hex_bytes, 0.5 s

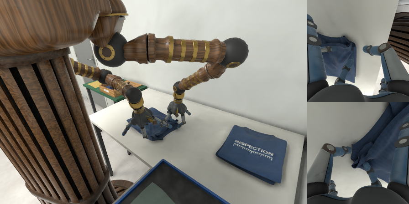R 106 659 906, -10 99 7, -58 -11 81, 60, tips 0 -40 179, 144 0 159, 0 40 179, -146 0 157. L -85 590 734, 14 98 17, 0 17 -98, 50, tips 0 35 179, 144 0 160, 0 -35 179, -146 0 157. Base. Camera 694, -4 47 88, 100 8 0

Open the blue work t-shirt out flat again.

7FE7ED8A3800800800AFB800800800800800800800800800800800800800800800800800800BE1800800800800800800800800800800800800800800800
